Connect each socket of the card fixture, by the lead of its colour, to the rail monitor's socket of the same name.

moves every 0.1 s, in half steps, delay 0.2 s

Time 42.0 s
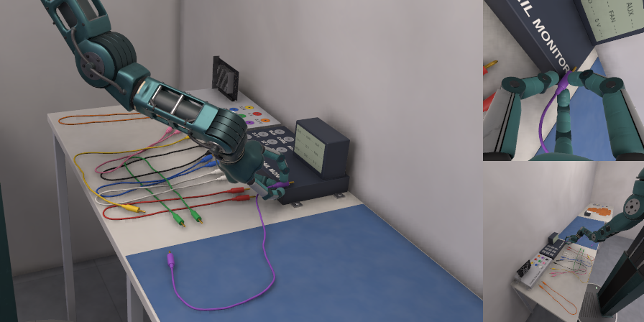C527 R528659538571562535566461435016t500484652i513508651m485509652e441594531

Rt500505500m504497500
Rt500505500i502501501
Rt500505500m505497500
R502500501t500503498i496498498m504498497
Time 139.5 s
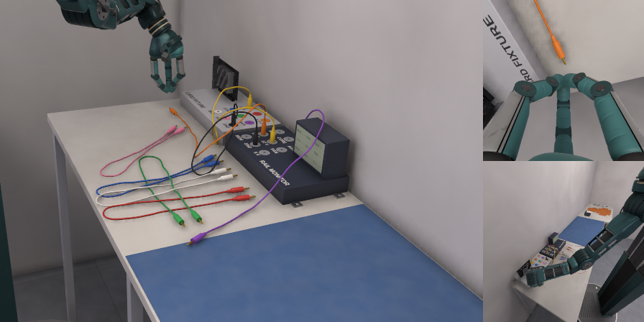C527 R458653661507600506410504542000t500493653i507504653m493504653e416587603

R511524483497498505500t500490499i508504499m493504499
R515530481493498507500t500484499i513508499m488507499
R515532481492498509500t500486500m488507500
R513534484495498508500
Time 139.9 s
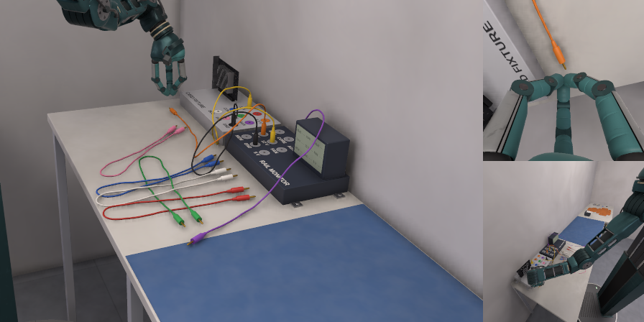C527 R459657658505600504409503541008t500487652i510506652m490506652e418586603

R508534488497498505500t500498500
R504522493
hold
hold
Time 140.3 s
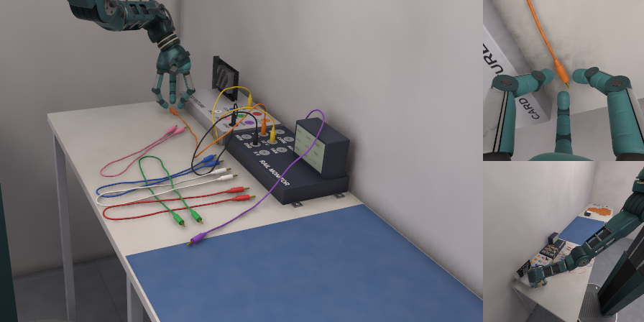C527 R462664655500600499408500540030t500476652i520512652m480512652e421583605

R500500500
R501512498
R503520499
R501520498
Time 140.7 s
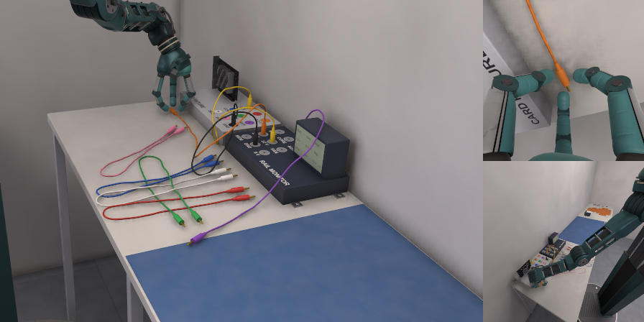C527 R462665655500600500408500540030t500476652i520512652m480512652e421583606

R500514500t500502500i498499500m501499500
Rt500502499i496498499m503498499
Rt500509497i488493495m511494496
Rt500515493i482489490m518490490
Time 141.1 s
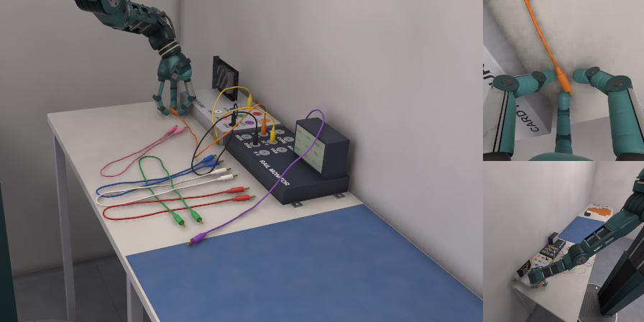C527 R462667655500600500408500540028t500478652i519511652m481511652e423580608

Rt500515494i482490490m518490490
hold
Rt500507497i484491491m513493493
hold
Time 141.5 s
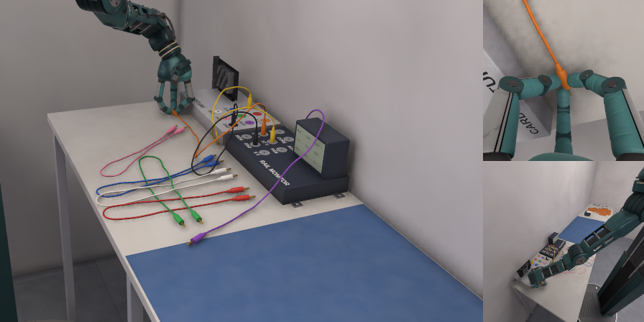C527 R462668655500600500408500540009t500488648i512507649m489506648e423580608

hold
hold
Ri483491490m513494492
Ri483491490m513494493
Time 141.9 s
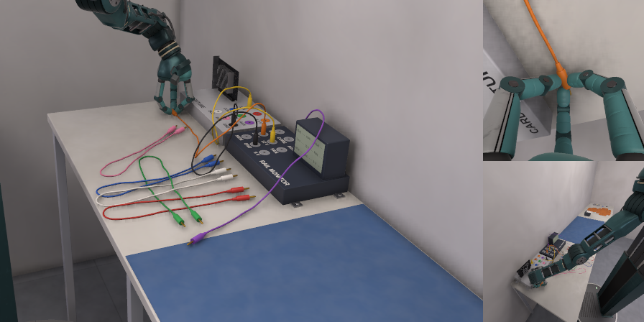C527 R462668655500600500408500540009t500488648i512507649m489506648e423580608

Ri483491490m513494493
R498500499t500506498i483491490m513494493
R498496499i483491490m514495493
R498492499t500503499i486493492m511497495
R500490500t500501500i488495494m508499497
R501492498t500498500i493497496m502502499
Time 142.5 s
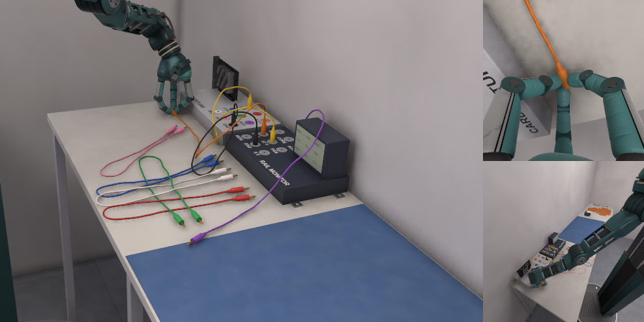C527 R462667655500600500408500540007t500489649i512507649m490506648e422581607

R501490498t500499500i492497496m504502498
R505480492t500504499i489495495m507500497
R508470484500504500500t500507498i491495496m508495496
R512470470502520497500t500507497i490494495m509495495
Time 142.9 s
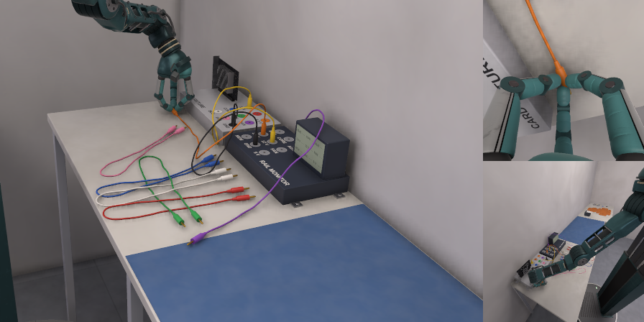C527 R462665654500600500408500540007t500487649i510506648m491505648e421584604

R517474459505538492500t500504498i492495496m507496496
R519478455508554488500i491495495m507496495
R517480459510564488500t500502499i492495495m507496496
R517484463512570489500t500503499i492495495m508496496
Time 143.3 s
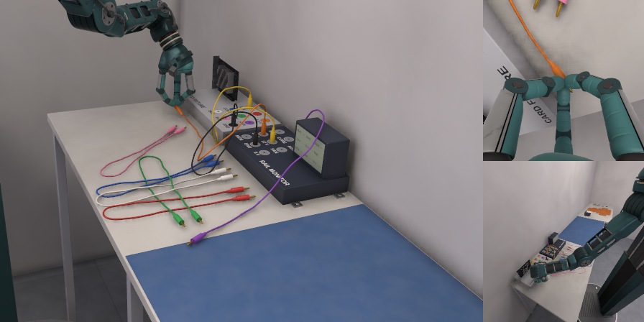C527 R465660649503600502415502553000t500492647i507504648m493504648e420589599

R517484466514572490500t500493505i508505505m492505505
R522484469517572492500t500496505
R528486475520572491500t500498504
R535488490520570491500t500503501
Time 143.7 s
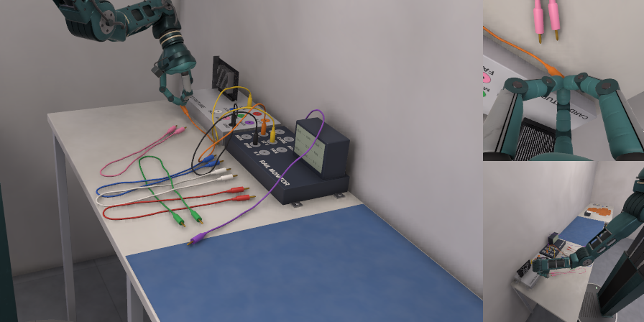C527 R469656641514599507452501588001t500491649i507504649m493504649e421592594

R533492500518554495500t500505500
R519496503508526498500t500506500
Ri499499500m501500500
Rt500507496i490494495m510494495
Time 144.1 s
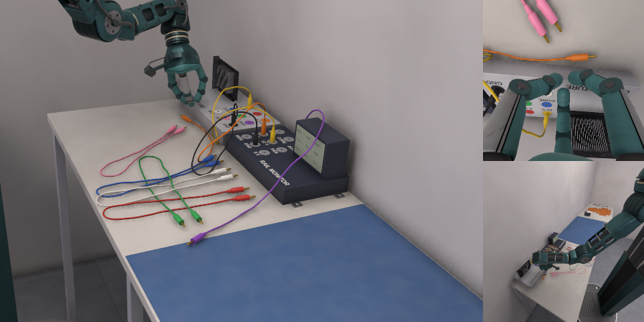C527 R476653638524596512500487599011t500491653i514508653m485509652e426591593

R500500500500500500500t500498500i497498500m504498500
R500496504503500499500t500486501i504502501m497502501
R499494513506498499500t500481501i510506501m490506502
R496492517508496498500t500480500i514508500m486508501
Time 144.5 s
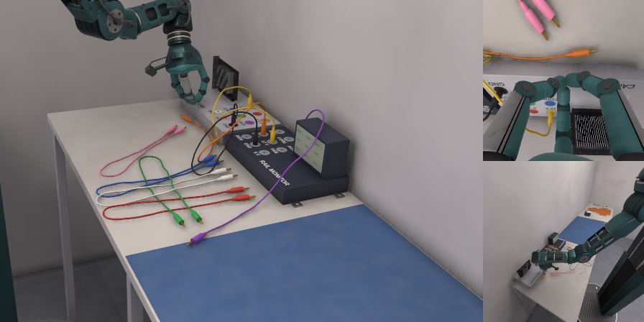C527 R476653638524596512501487599004t500494652i511506652m489506651e426590594

R496492517511496498500t500482500i515509500m485509500
R496490517514494497500t500483500i516509500m484509500
R496490514517494496500t500485500i514508500m486508500
R496490509518494498500t500491500
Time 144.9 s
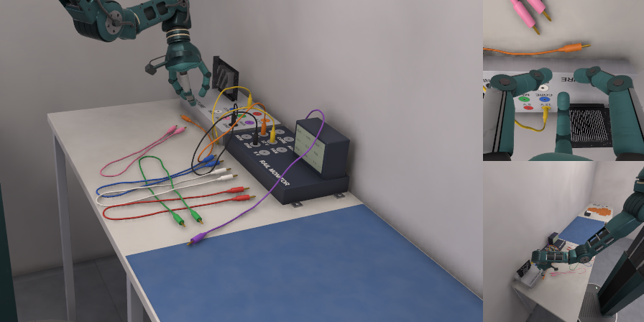C527 R476651642525595519498480598044t500468653i526515652m474515652e425592592

R496490509518494498500
R496492509517492496500
R497492508517494496500
R497492508517494496500
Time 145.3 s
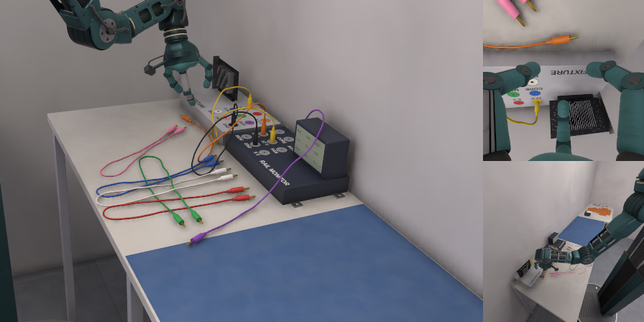C527 R475649644526591531494469595069t500457653i537521652m463521653e423595588

R496492507517494496500
R496494509517494496500
R496496509517494496500
R496502509517494496500
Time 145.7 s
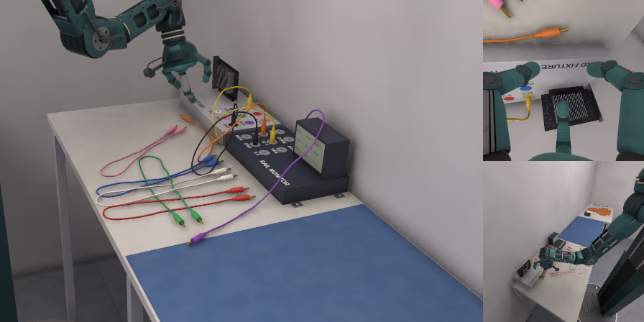C527 R474647646527586543488458590070t500457653i537522652m463522653e420598583

R496506509517494496500
R496512507514494497500
R498516503510496499500
R500520500
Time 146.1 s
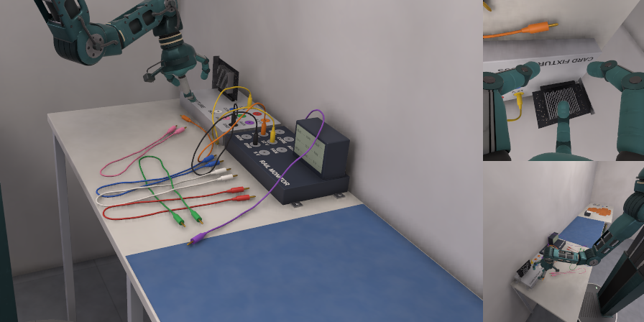C527 R474647649527579555483448584070t500457653i537522652m463522653e418601579

R502522501
R502524501
R502526501
R502526501
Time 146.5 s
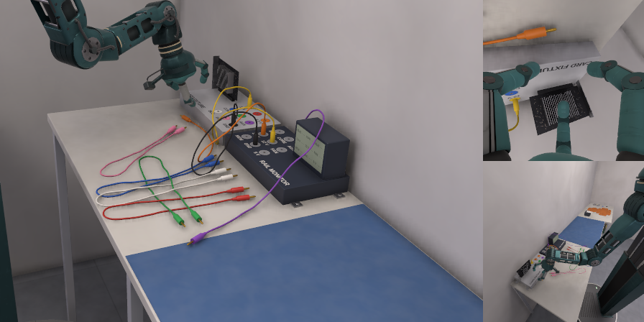C527 R473651650526577558482444581070t500457653i537522652m463522653e417602577

R502524501
R503524499
R503524499
R502522501
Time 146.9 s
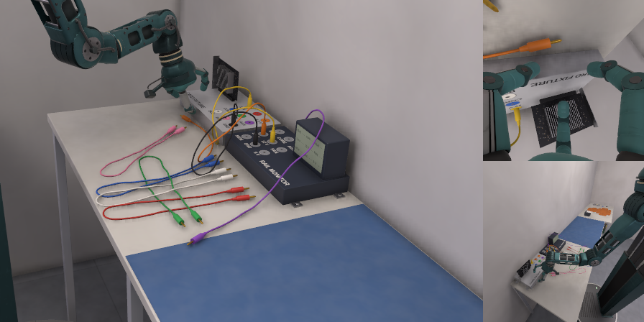C527 R474657650526577558482444581070t500457653i537522652m463522653e417602577

R500518500
R496512500
R491504496
R483504494
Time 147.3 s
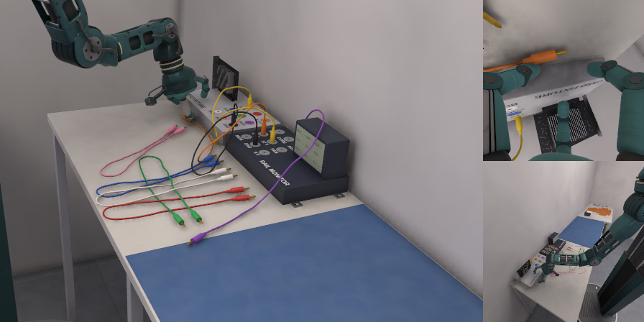C527 R474661650526577558482445581069t500457653i537522652m463522653e417601577

R478502490t500498500
R475502491500500500500
R475502491t500497500
R477502492
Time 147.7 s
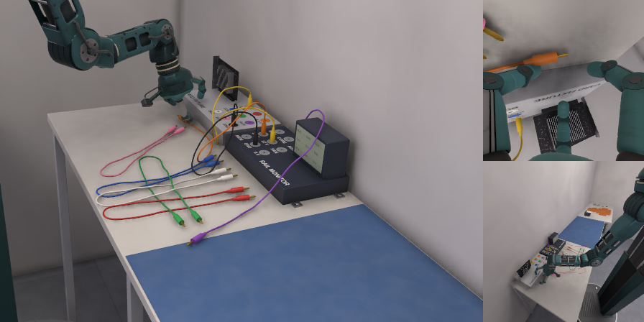C527 R471662649526577558482445581068t500459652i537522652m463522653e415603575

R479502491t500497501
R489498495
R498494499t500497501
R505482503t500497500
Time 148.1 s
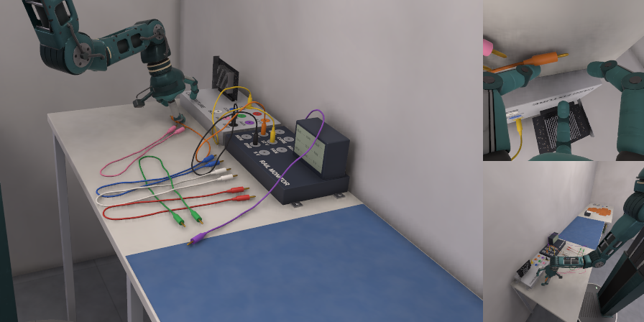C527 R467662647527577558481445581069t500458652i537522652m463522653e412604572

R507468504t500499500
R502458501t500501500
R498452499t500502500
R497464498
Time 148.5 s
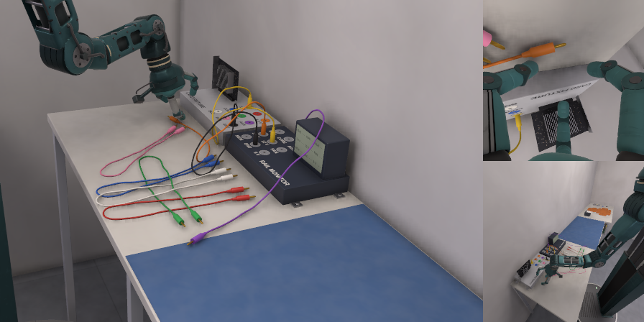C527 R467657647526577558482445581071t500455653i537522652m463522653e412604573

R498484499
R500498500
hold
hold
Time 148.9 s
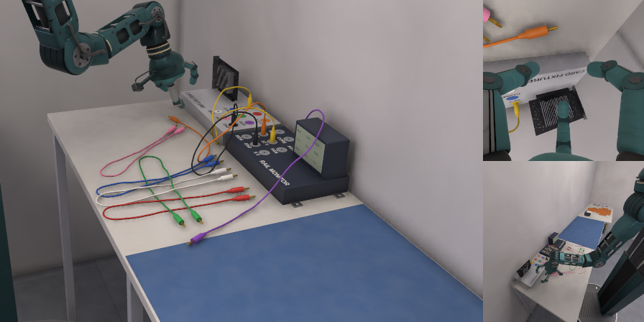C527 R466651647526577558482445581070t500456653i537522652m463522653e412604573

hold
R500500493501502506500t500504500i497498500m503498500
R499500487500504512500t500510500i492495500m508495500
R499500483500508519500t500513500i490494500m511494500
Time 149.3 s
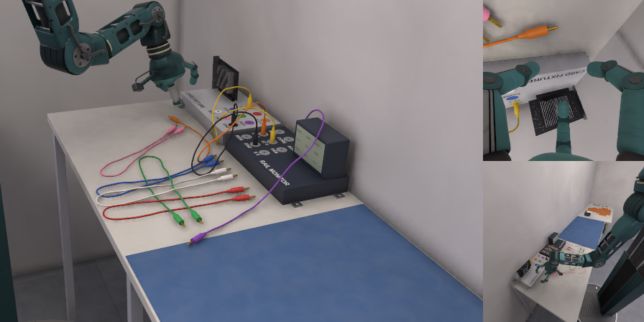C527 R466651647526577558482444581070t500457653i537522652m463522653e412604573

R500500486500512526500t500513500i490494500m511494500
R501500487500514533500t500513500i490494500m511494500
R501500487501516539500t500506500i490494500m510494500
R503502485505516539500t500506500i496498500m505497500
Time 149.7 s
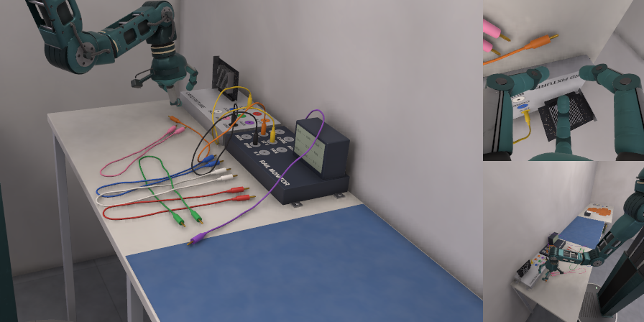C527 R466651644517580557497443582042t500472653i526515652m474515653e415603573

R504502483511516538500t500504500i496498500m504497500
R502504482517516537500t500504499i497498499m504498499
R501504484518516538500t500509496i489494495m511494495
R503508485516514541500t500502499i499499499m502499499
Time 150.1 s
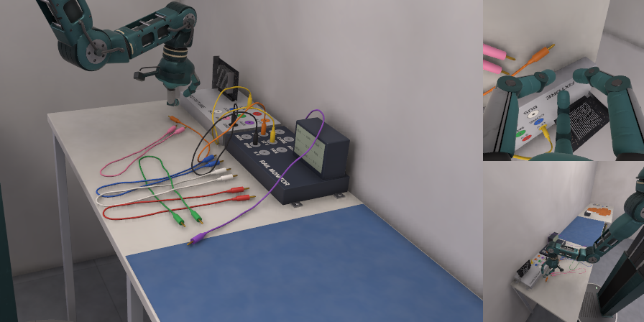C527 R466651640501579561523441577026t500480653i519511652m482511653e421601574

R506510487513510546500t500498501i501501501m498501501
R507514490504506548500i503502503
R507514493497502546500
R504512498484502532500
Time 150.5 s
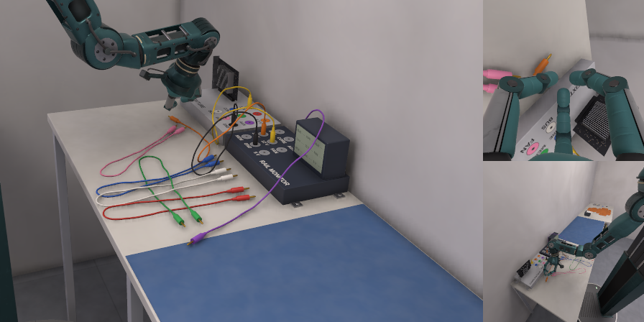C527 R466653637480569569552447567021t500481652i517510652m484509652e432598573

R500512500474504519500
R497510501478504507500
hold
hold
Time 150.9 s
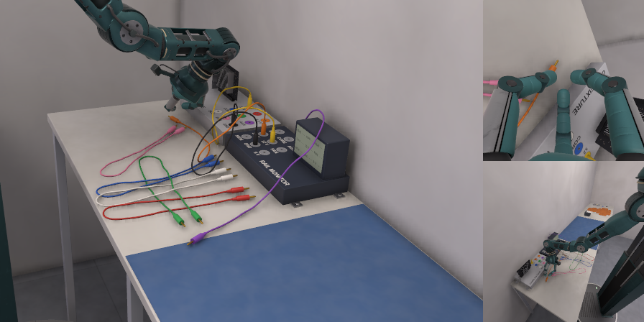C527 R467656637470573561561465571022t500481652i517510653m484509652e441591578

hold
R498512506498500499500t500502500i498499500m501499500
R494522513497502498500t500503499i495497498m504498499
R493528515495504497500t500502500i498499500m501499500
